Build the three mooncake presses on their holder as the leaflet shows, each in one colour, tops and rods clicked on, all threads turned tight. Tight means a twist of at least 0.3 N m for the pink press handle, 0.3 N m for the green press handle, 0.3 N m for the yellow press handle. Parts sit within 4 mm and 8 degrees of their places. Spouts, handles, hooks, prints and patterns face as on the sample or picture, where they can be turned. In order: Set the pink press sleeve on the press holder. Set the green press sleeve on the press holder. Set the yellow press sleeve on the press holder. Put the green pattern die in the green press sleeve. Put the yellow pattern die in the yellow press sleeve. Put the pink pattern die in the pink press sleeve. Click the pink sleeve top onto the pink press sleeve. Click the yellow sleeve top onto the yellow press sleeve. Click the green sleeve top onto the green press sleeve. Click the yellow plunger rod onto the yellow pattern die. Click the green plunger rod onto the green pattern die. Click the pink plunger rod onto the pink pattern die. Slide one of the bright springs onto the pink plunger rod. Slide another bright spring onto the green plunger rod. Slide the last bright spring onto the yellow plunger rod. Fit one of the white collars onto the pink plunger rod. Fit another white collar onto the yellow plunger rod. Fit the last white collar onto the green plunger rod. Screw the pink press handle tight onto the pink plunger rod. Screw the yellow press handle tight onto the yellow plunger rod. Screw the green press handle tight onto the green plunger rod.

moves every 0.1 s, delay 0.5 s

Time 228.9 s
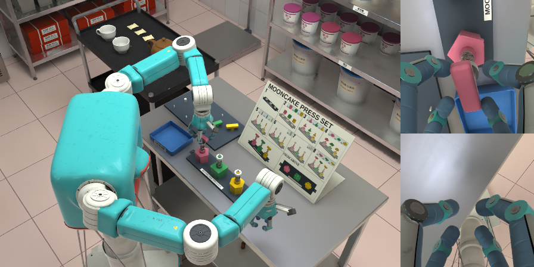C545 R550808452499600500408499460026t500480623i520500623m500520623r480500623e499755400 L500800543500600501470501404043t500528623i529500623m500472623r471500623e482746613

L500498500500554500500
L499499500500554500500r502500499
L499499499500554500500
L499498500500551501500
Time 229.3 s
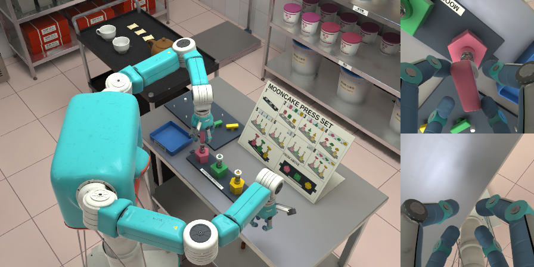C545 R550808452499600500408499460026t500480623i520500623m500520623r480500623e499755400 L500800543500600500410500456043t500528623i528500623m500472623r472500623e482749613

L499498500500542500500
L499498500500529500500
L499495499500509500500
L499492499500492500500
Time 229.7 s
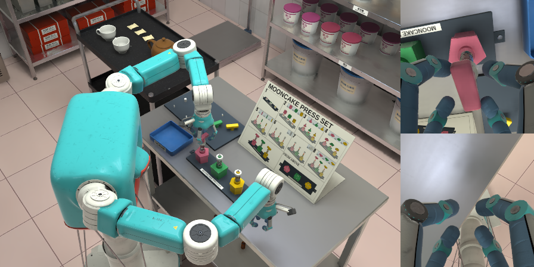C545 R550808452499600500408499460026t500480623i520500623m500520623r480500623e499755400 L501800543501600500407501536043t500528623i528500623m500472623r472500623e483750613

L499487500500486500500e499490500
L499485501501484500500i499500500r501500500e499486499
L499490500501479500500i501500500r499500500e499491501
L499496500500474499500
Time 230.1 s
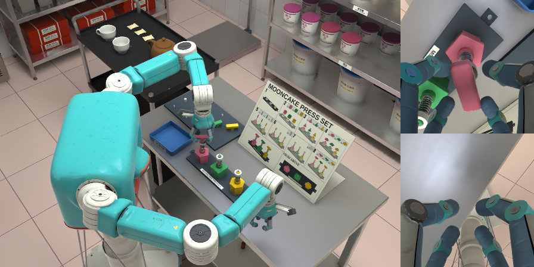C545 R550808452499600500408499460026t500480623i520500623m500520623r480500623e499755400 L501800543500600500445500584043t500528623i528500623m500472623r472500623e483752613

L499498501500464499500
L498498501500454500500
L498499500500449500500
L499499500500448500500
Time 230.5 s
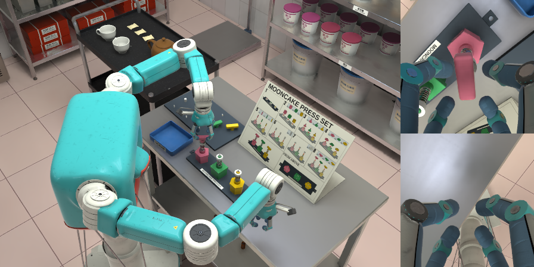C545 R550808452499600500408500460026t500480623i520500623m500520623r480500623e499755400 L501795543500600500432500573043t500528623i527500623m500472623r473500623e483748613

L499499500500448500500
L498499500500450499500
L498498500500459499500e498493501
L499498500500471500500
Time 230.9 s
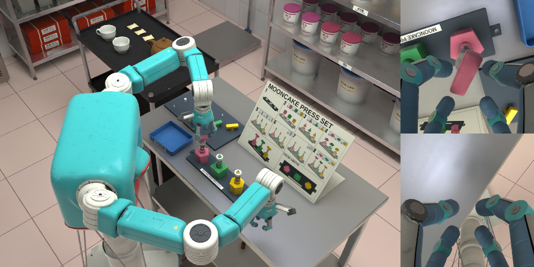C545 R550808452499600500408499460026t500480623i520500623m500520623r480500623e499755400 L501794543500600500404500528043t500528623i528500623m500472623r472500623e482746613

L499499500500485500500
L499499500500495500500
hold
hold
